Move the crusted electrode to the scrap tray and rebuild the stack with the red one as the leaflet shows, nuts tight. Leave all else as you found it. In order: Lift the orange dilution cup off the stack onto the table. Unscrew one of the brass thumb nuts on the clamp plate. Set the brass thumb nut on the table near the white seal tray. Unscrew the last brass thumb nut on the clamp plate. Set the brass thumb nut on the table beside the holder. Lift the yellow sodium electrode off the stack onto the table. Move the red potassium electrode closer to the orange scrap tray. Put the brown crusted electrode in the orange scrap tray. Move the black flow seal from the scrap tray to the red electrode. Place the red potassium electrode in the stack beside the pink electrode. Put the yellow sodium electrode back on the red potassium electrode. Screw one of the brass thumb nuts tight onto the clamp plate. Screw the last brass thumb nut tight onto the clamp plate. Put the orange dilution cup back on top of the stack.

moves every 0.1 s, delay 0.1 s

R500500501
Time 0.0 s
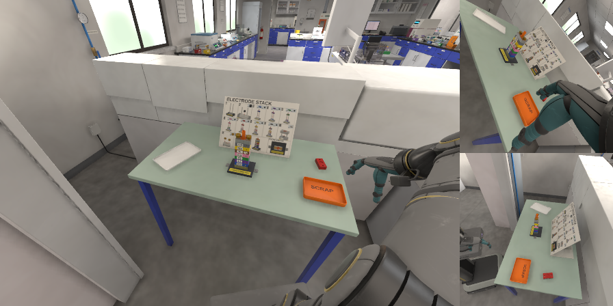C537 R590588332500600500488500599081t513490603i518589604m503590605e535548259 E493538

R500498501
R500493501e500493500
R500485501e500485500
R500477501e500477500
R500471501e500474500
R500468501e500473501
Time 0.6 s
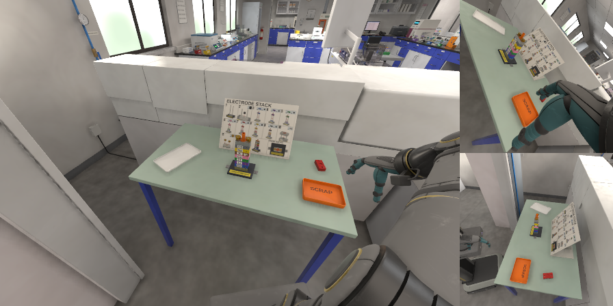C537 R590588332500600500488500599081t513490603i518589604m503590605e535547259 E493538

R500470500e500473500
R501471500e500473500
R501473501e500473500
R501474501e500473500
R500474501e500473500
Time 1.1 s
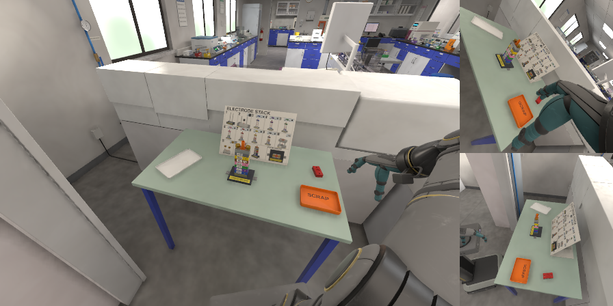C537 R590586332500600500488500599081t513490603i518589604m503590605e535548260 E493538

R500473501e500473500
R500472501e500473500
R500473501e500473500
R500475501e500473500
R500480501e500473499
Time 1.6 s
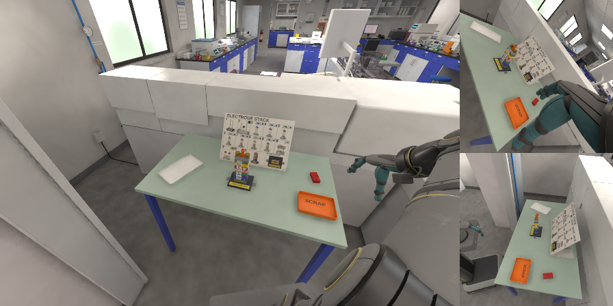C537 R590586332500600500488500599081t513490603i518589604m503590605e535548260 E493538

R500487501e500481499
hold
hold
hold
hold
B504505496
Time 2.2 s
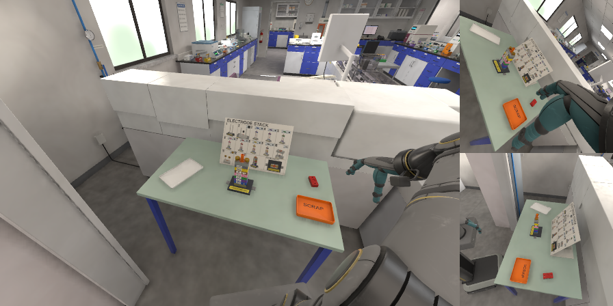C537 R590588332500600500488500599081t513490603i518589604m503590605e535548259 E493538

B510513488
B518522478
B525530470
B532538463
B537544457
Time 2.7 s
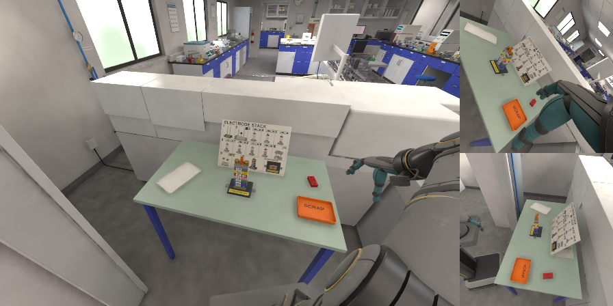C537 R590588332500600500488500599081t513490603i518589604m503590605e534548260 E493538

B541549452
B544551448
B545553447
B545552448
B543550450
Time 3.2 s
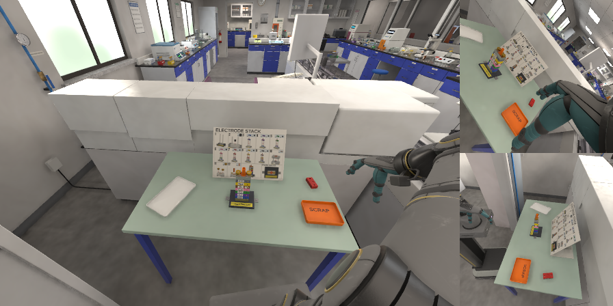C537 R590588332500600500488500599081t513490603i518589604m503590605e532548261 E493538

B539546453
B534542458
B529535465
B522527474
B515518483
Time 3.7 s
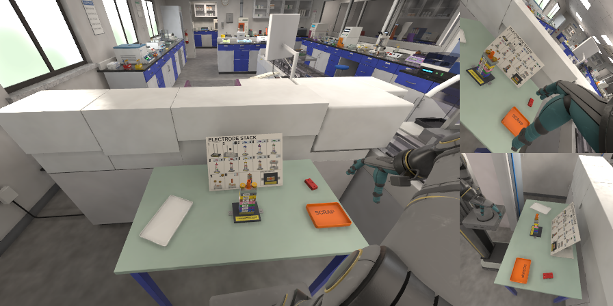C537 R590588332500600500488500599081t513490603i518589604m503590605e534548260 E493538

B507509491
hold
hold
hold
hold
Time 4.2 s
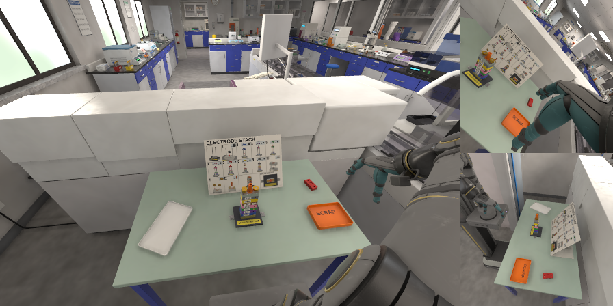C537 R590588332500600500488500599081t513490603i518589604m503590605e534548260 E493538

hold
E499511
E497529
E496543
E497540
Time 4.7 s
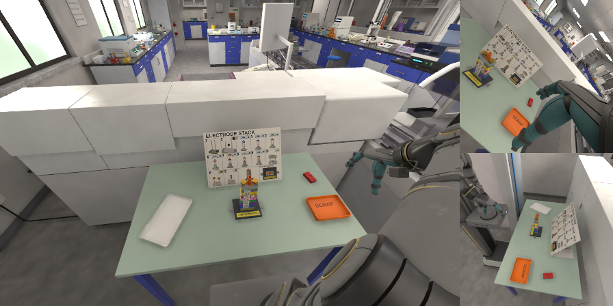C542 R589586334500600500487500599081t513490603i518589604m503590605e534547261 E492543

hold
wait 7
Ri501500500
Rm501500500
Ri502500500m502500500
hold
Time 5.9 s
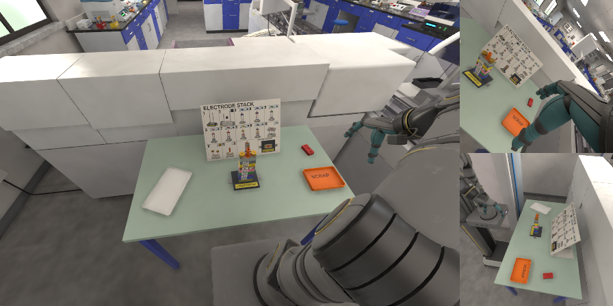C547 R589585336500600500486500599081t513490603i520589604m505590605e534545262 E492548

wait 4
R499501503
R493506512498501500500
R481514527495502501500
R464523544493504500500
R446531558492505499500e506500511
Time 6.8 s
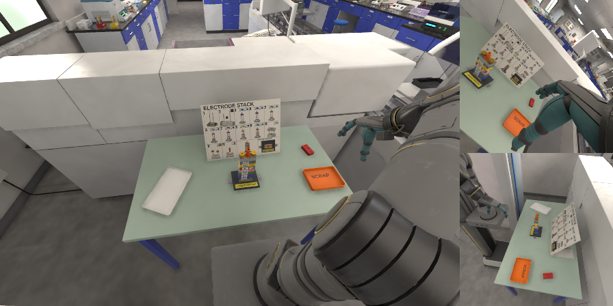C547 R585587341499600497488503599081t513490603i520589604m505590605e534545263 E492548

R426536566494504498500e506500513
R408536568498502497500e504500515
R393534561503500497500e500500516
R387530549506498499500
R392524534508496501500
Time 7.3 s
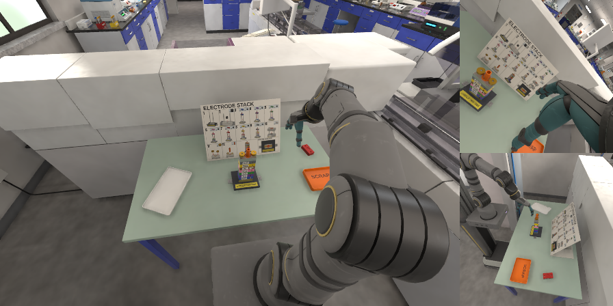C547 R550602367503600491492509599081t513490603i520589604m505590605e536545269 E492548

R410518520508495503500
R437511510506495503500
R467505504
R488502502
hold
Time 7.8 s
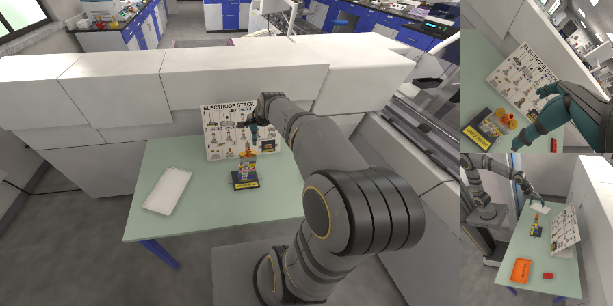C547 R520608375501600499487501599081t513490603i520589604m505590605e534545273 E492548

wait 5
R501499501
hold
hold
hold
R500515503501500500500t500504501i500492501m500495500
R500529506t500510501i500487501m500489500
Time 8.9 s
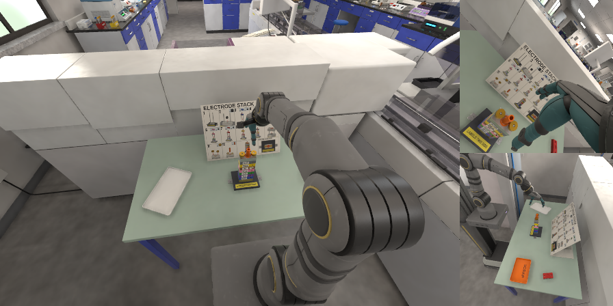C547 R520608375500600500486500599081t513490603i520589604m505590605e534545274 E492548

R500537507t500511501i500486501m500488500
R500534505t500513500i500489500m500488500
R500522503t500511500i500489500m500488500
R500511501t500511500i500489500m500488500
Rt500513500i500489500m500488500
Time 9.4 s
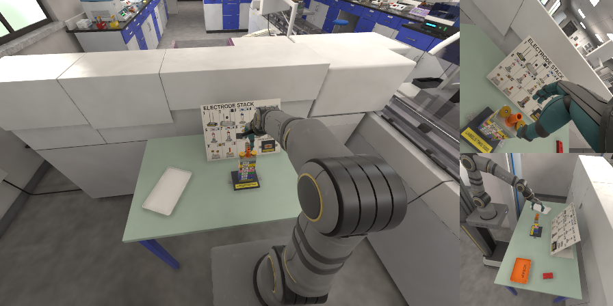C547 R520621377500600500486500599051t513506605i520569606m505571605e534546279 E492548

Rt500511500i500495500m500489500
Rt500509500i500495500m500495500
Rt500503500m500496500
Rt500499500m500499500
Rt501508498i500495498m500494498
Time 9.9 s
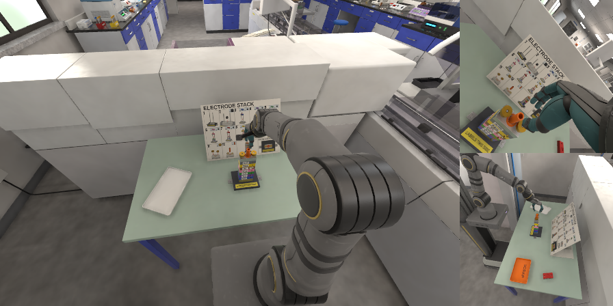C547 R520621377500600500486500599028t513519605i520560606m505560605e534546279 E492548

Rt500502500i500499500m500499500
Ri500501500
hold
R501502501i500501500
R500511501
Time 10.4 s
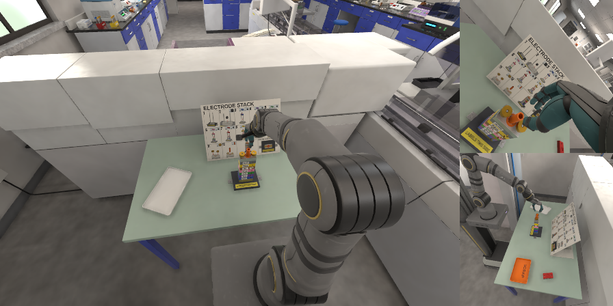C547 R520621377500600501486500599025t513520605i520559605m505558605e534546279 E492548

R500521501
R499527501
R500528500
R500525500
R501521500
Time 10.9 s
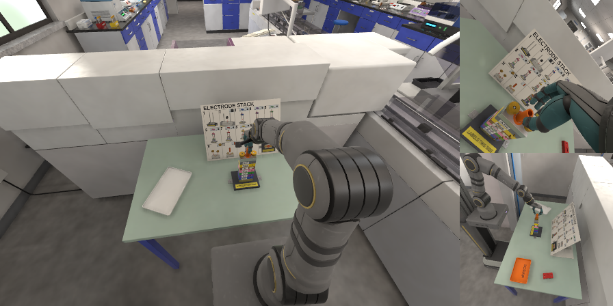C547 R519632377500600500486500599025t513520605i520559605m505558605e534547283 E492548

R501514500
hold
hold
R500500501
hold
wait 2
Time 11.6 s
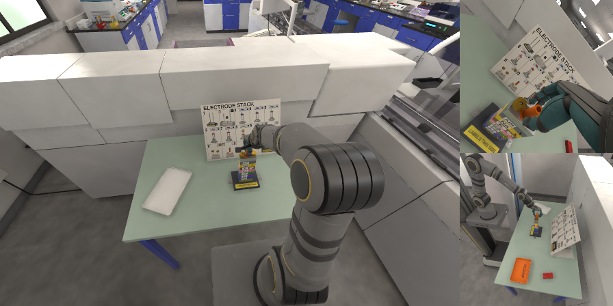C547 R519635377500600500486500599025t513520605i520559605m505558605e534547285 E492548

Rt500504500i500497500m500497500
Rt500506500i500495500m500495500
Ri500495500m500495500
Rt500505500i500495500m500495500
Rt500500499i500495500m500495500
Ri500495500m500495500
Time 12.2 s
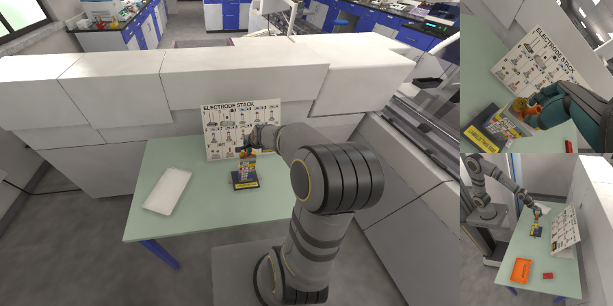C547 R519635377500600500486500599015t513525605i520553605m505552605e534547285 E492548

Rt500504499i500499499m500499499
Rt500511498i499498499m500498498
Rt501517496i499496498m500495497
hold
Rt501514495i499494498m499493497
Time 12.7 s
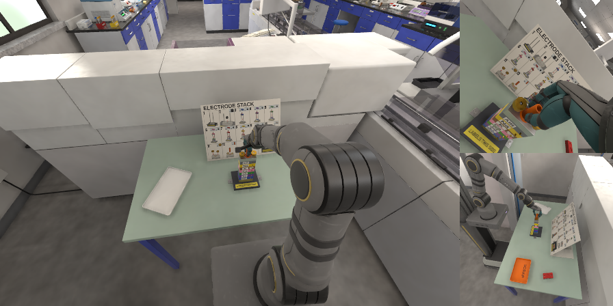C547 R519635377500600501486500599009t513528604i520550605m505550605e534547285 E492548

R500500501499501501500t501516494i499493497m499492496
R500499501t501517493i499492497m499491496
Rm500491496
R501498501
R501497501
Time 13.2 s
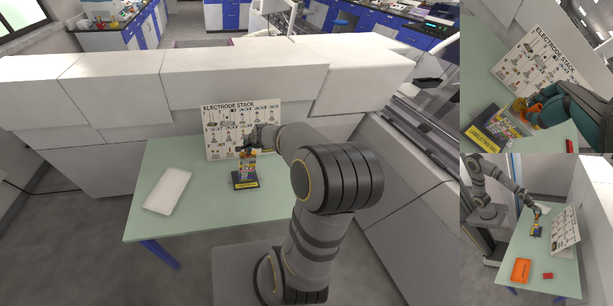C547 R519635377499600500487500599007t513530604i520549604m504550605e534547285 E492548

R500497502
R500497502
hold
R500497501
R500497501
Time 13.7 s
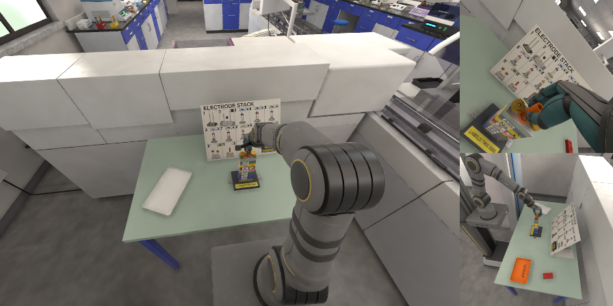C547 R519634377499600499487500599007t513530604i520549604m505550605e534547285 E492548

R500497501
R501497500
R501497499
R501496499
R501493499
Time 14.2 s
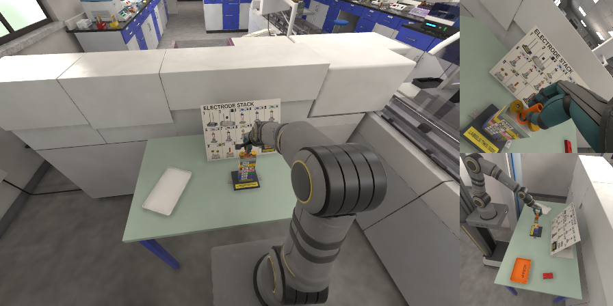C547 R519633377499600500487500599007t513530604i520549604m505550605e534547284 E492548

R501490500
R500488500
R500487501
R500491501
hold
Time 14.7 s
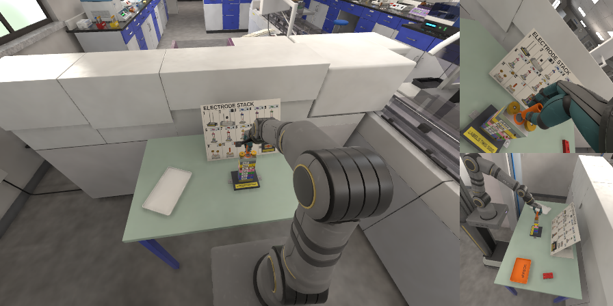C547 R519628377499600500487500599007t513530604i520549604m505550605e534546282 E492548

hold
hold
R496490498500501500500
R489484495500503500500t500514495m500492496
R474490487500507500500
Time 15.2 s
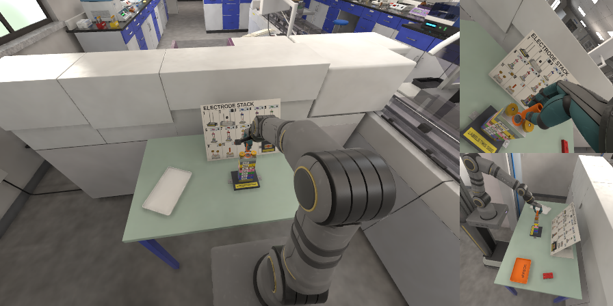C547 R518625376499600500488500599007t513530604i520549604m505550605e534546280 E492548

R460506481500510500500
R452527477500514499500t501513495m500493497
R451544477500516500500i498494497
R456557479500518500500
R461565482500519500500i498494498
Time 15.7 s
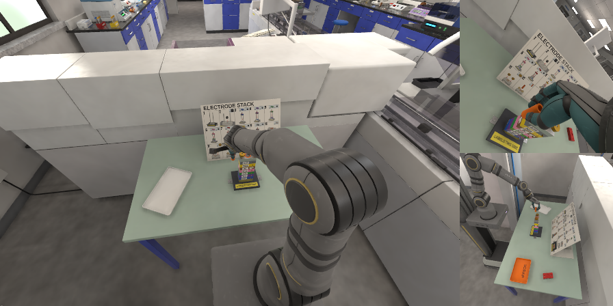C547 R499637367500600499508501600008t513529604i520549604m505550605e529547282 E492548

R469570486501519500500e459520537
R476572489501518500500
R484572493501516500500
R490568495501514500500
R496555498501509501500
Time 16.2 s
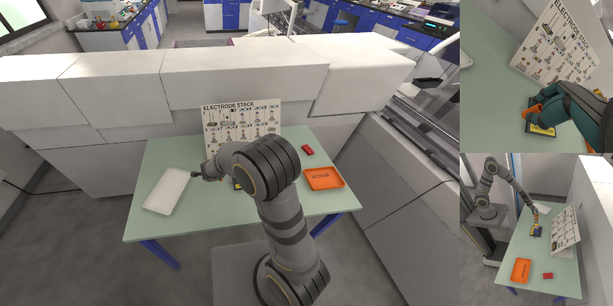C547 R490664363501600499531500595008t513529604i519549604m505550605e514555295 E492548

R499539499501505501500
R501521500500502501500
R501509500
hold
hold
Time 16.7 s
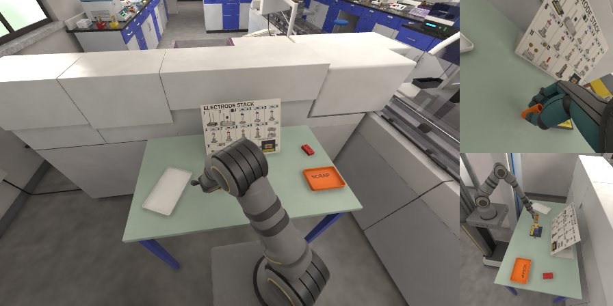C547 R489678362500600500537500593008t513529604i519549604m505550605e505564302 E492548

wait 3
R500501500501500500500
R500502500502500499500
R500504499503500499500
R500505499503500499500
R501505499503500499500
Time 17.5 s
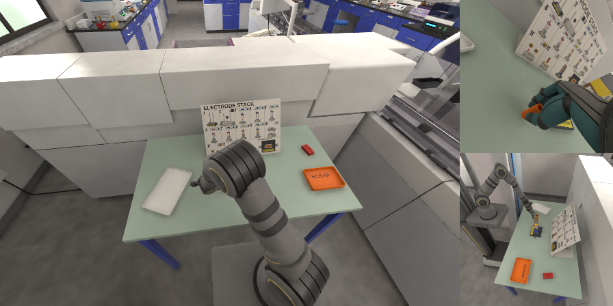C547 R489679362501600502537498593008t513529604i519549604m505550605e503565302 E492548

R501506500
R501506500
R501506500
R501506500
R501506500
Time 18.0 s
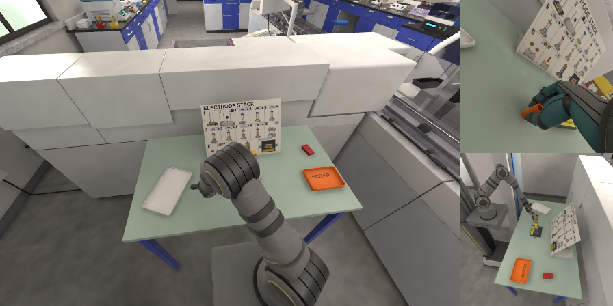C547 R489681362502600504537495593008t513529604i519549604m505550605e501567302 E492548

R501506500
R501499501
hold
hold
hold
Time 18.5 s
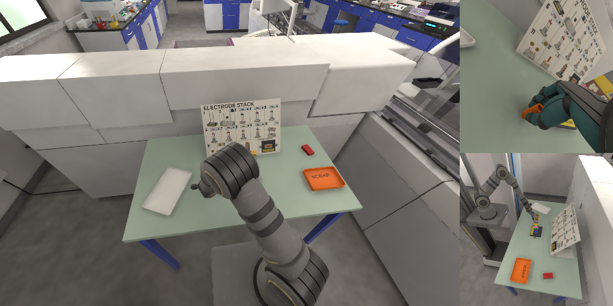C547 R489681362502600504537495593008t513529604i519549604m505550605e501567303 E492548

R500500500
hold
Rt501508498i499496499m500496499
Rt500501500i500499500m500499500
Rt500499500i500501500m500501500
Rt500499500i500502500m500501500
Rt500498500i500502500m500502500
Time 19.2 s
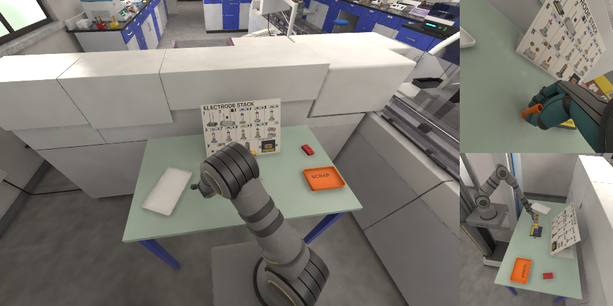C547 R489681362502600504537495593011t512527604i520550605m505552605e501567302 E492548

Rt500498500i500503500m500503500
Rt500492500i500508500m500509500
Rt500491500i500509500m500509500
Ri500508500
hold
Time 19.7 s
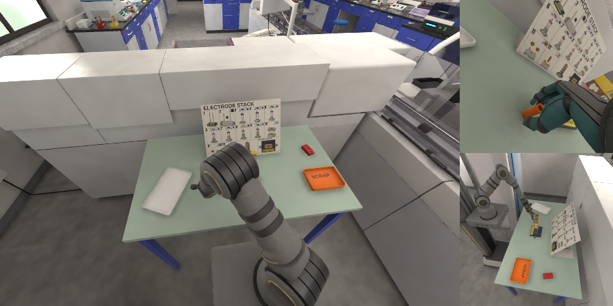C547 R489681362502600504537495593029t512519604i520560605m506561605e501567302 E492548

hold
hold
R501495500
R501482500
R501464501500506500500
R503445502500520500500
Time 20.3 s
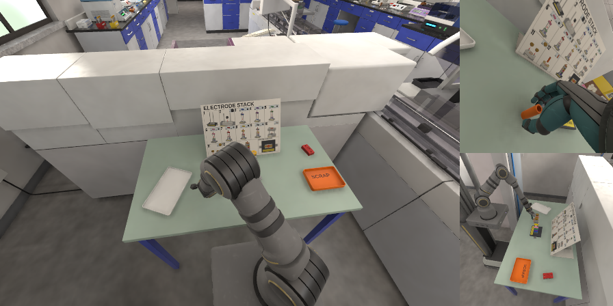C547 R489680362502600504537495593032t512517604i520562605m506562605e502566302 E492548

R505432504500537500500
R508426504499552501500
R511427503498561501500
R516432504497565502500
R522438507498567502500
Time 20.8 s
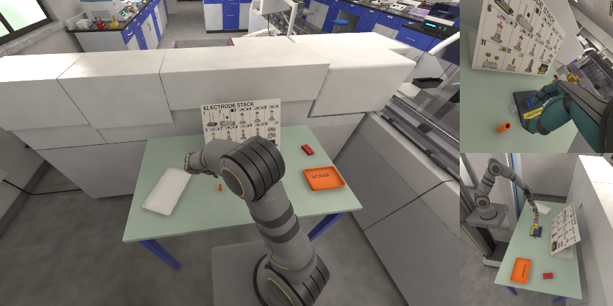C547 R491649364503600503585496552032t512517604i520562605m506562605e510558297 E492548

R529444512498568502500
R538451516499568501500
R548461520499568501500
R557475524500566500500
R563492526500563500500
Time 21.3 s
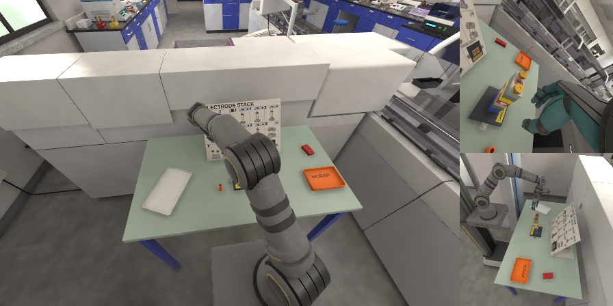C547 R504629368501600500594499466032t512517604i520562605m506562605e511564306 E492548

R560508525500555500500
R545520518500539500500
R527525511500523500500
R512524504500510500500
R505520501
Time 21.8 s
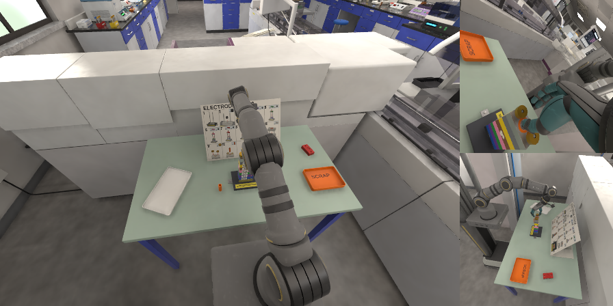C547 R525633377500600500546499411032t512517604i520562605m506562605e520579323 E492548

R502512500
hold
hold
hold
hold
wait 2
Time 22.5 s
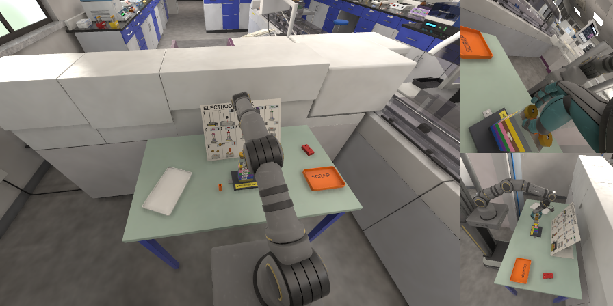C547 R526637377500600500545500411032t512517604i520562605m506562605e520580323 E492548

Rt500504500i500497500m500496500
R499500499501498500500t500505500i500492500m500495500
R499500498501493500500i500491500m500495500
R499499498501485500500t500504500i500496500m500495500e497487492
R500499499500472500500t500503500i500502500m500495500
R500499500500456500500t500499500i501500500m500498500
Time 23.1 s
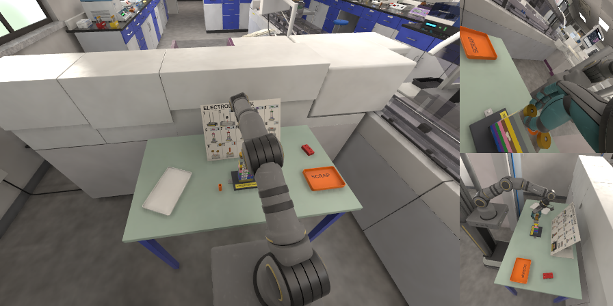C547 R525637377500600501558500419021t513522604i520556605m505555605e519576320 E492548

R501499500500442500500t500505499i500495499m500498499
R501499500500434500500t501513496i499492498m500495497
R502499500500431500500t502519494i498490497m499492496
R501499500500431500500
R501498501500431500500i499489497m500493497
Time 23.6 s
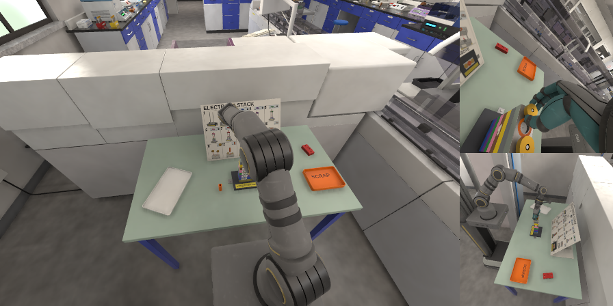C547 R526637377499600500599501488016t513525604i520555605m505553604e518563309 E492548

R501498501500431500500
R501498501500431500500t501517494
R500499501500431500500m500493498
R500499501501436500500
R500499501501446501500
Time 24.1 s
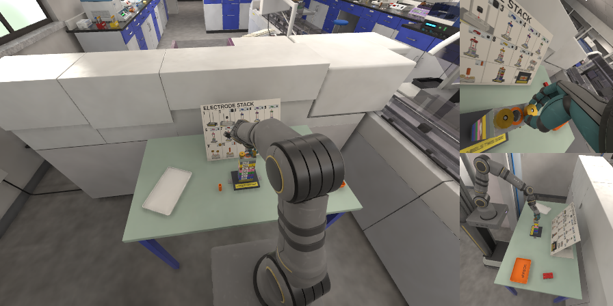C547 R526637377500600499553501585016t512525604i520554605m506553605e528549289 E492548

R500499501500455501500
R500499501500461501500
R500499501500464500500
R500499501500465500500
R500499501500465500500
